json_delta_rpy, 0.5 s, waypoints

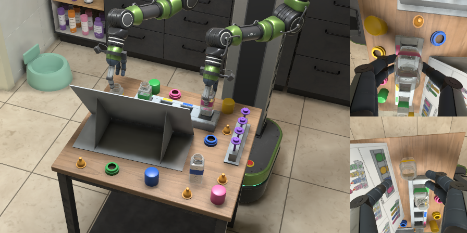R 601 -373 149, 0 0 -100, -99 -14 0, 67, tips 0 -43 145, 12 42 147, -12 42 147. L 526 -17 133, -1 0 -100, 99 10 -1, 42, tips 0 29 144, 12 -30 147, -12 -30 147. Base. Camera 1864 383 1299, -69 -27 -68, -41 91 4

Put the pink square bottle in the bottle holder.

{"right": {"position": {"x": 0.7, "y": 0.1, "z": -0.8}, "rotation": {"roll": -0.1, "pitch": 0.0, "yaw": 0.0}, "grip": 0.54, "thumb": {"thumb_x": 0.0, "thumb_y": -0.2, "thumb_z": 0.0}, "index": {"index_x": 0.0, "index_y": 0.3, "index_z": 0.0}, "middle": {"middle_x": 0.0, "middle_y": 0.3, "middle_z": 0.0}}, "left": {"position": {"x": -3.0, "y": -1.9, "z": -4.1}, "rotation": {"roll": 0.0, "pitch": 0.4, "yaw": 0.3}, "grip": 0.22, "thumb": {"thumb_x": 0.0, "thumb_y": -23.6, "thumb_z": -7.8}, "index": {"index_x": 0.0, "index_y": 21.0, "index_z": -6.0}, "middle": {"middle_x": 0.0, "middle_y": 21.0, "middle_z": -6.0}}}
